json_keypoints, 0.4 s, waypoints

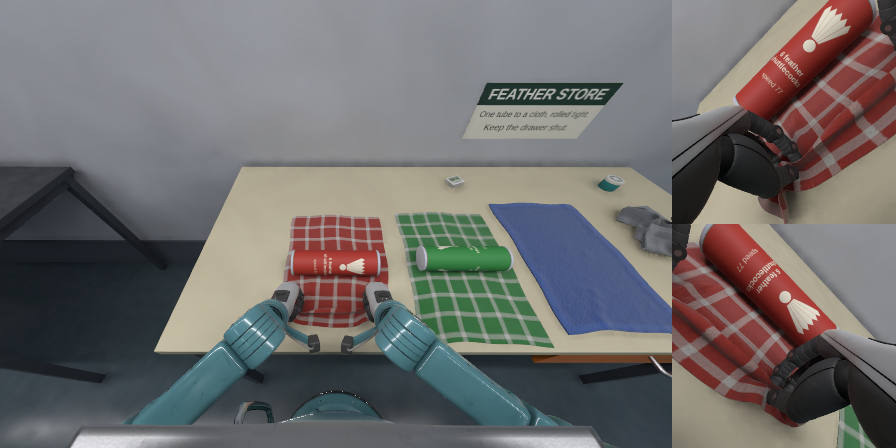R 345 -88 814, 2 0 -100, 100 0 2, 0, tips 19 42 123, 26 56 124, 5 56 124. L 344 104 813, 0 -1 -100, -100 0 0, 0, tips 16 -44 122, 28 -53 124, 4 -53 123. Base. Head 0 49. Camera 141 0 1372, 66 0 -75, 0 -100 0
{"right": {"points": [342.5, -87.4, 934.0, 334.5, -87.6, 813.8, 354.5, -87.5, 814.1], "thumb": [18.6, 41.9, 122.6], "index": [25.8, 56.0, 124.5], "middle": [4.8, 55.5, 124.3]}, "left": {"points": [343.6, 105.5, 933.2, 334.1, 104.3, 813.2, 354.1, 104.3, 813.3], "thumb": [15.9, -44.1, 122.0], "index": [28.0, -52.6, 123.6], "middle": [3.5, -52.6, 123.2]}, "base": [0.0, 0.0, 0.000], "head": [0.002, 0.851]}

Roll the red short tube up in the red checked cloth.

{"right": {"points": [343.7, -87.2, 936.1, 334.0, -87.5, 816.1, 354.0, -87.5, 816.1], "thumb": [19.1, 67.4, 109.3], "index": [19.9, 38.8, 116.4], "middle": [4.9, 47.6, 120.2]}, "left": {"points": [344.7, 105.4, 936.3, 334.3, 104.6, 816.4, 354.3, 104.6, 816.3], "thumb": [19.0, -68.7, 109.4], "index": [20.0, -38.2, 116.9], "middle": [4.4, -46.0, 120.1]}}
